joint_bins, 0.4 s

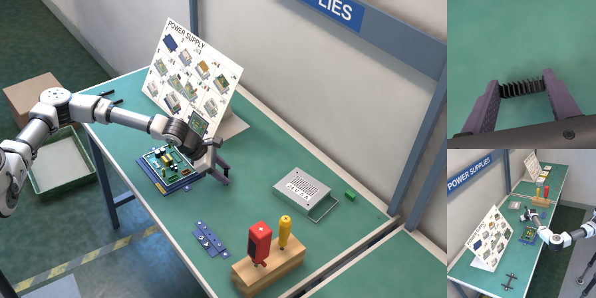R joints -57 87 95 104 109 48 -23, 858 -30 34, 55 -33 -77, -51 -86 0, 49. Torso joints 619. Base. Camera 374 -879 1094, 35 62 -70, 87 -49 0

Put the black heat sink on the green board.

128 134 121 129 119 133 130 91 128 128 128 128
